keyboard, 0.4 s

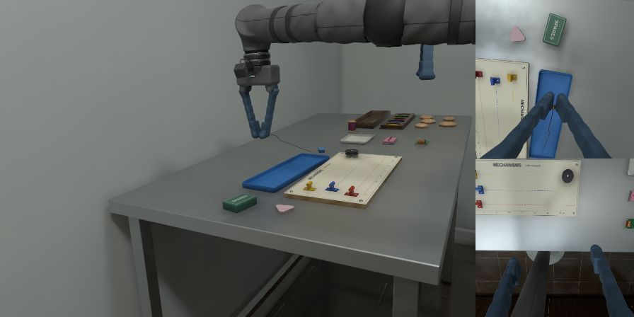R 477 63 1011, 0 100 0, 37 0 93, 124. L 45 178 941, 0 100 -1, -81 0 59, 4. Camera 1181, -2 25 97, 100 6 0

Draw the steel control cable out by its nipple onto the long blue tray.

L> a2 f60 s3 x4
